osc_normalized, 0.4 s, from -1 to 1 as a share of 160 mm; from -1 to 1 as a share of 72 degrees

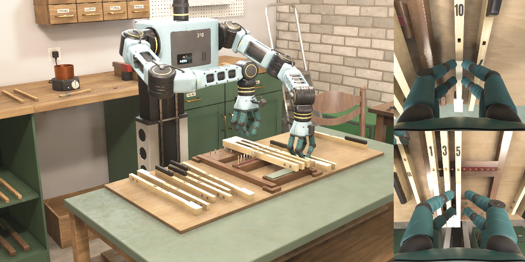R 438 -6 127, 5 -3 -100, 2 -100 3, 16, tips 19 -16 131, 19 17 131, -19 16 131, -19 -16 131. L 574 133 38, 0 0 -100, -3 100 0, 5, tips 19 10 130, 19 -11 131, -19 -11 130, -19 11 130. Base. Camera 1696 -1213 652, -76 59 -29, 62 78 -2

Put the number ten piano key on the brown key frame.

[-0.001, -0.050, 0.000, -0.001, -0.003, 0.000, 0.62, 0.000, -0.017, 0.000, 0.000, 0.017, 0.001, 0.000, 0.023, 0.001, 0.000, -0.016, -0.001, 0.001, 0.002, 0.006, 0.000, 0.000, 0.000, 1.00, 0.000, 0.000, 0.000, 0.000, 0.000, 0.000, 0.000, 0.000, 0.000, 0.000, 0.001, 0.006, 0.000, 0.000, 0.000]
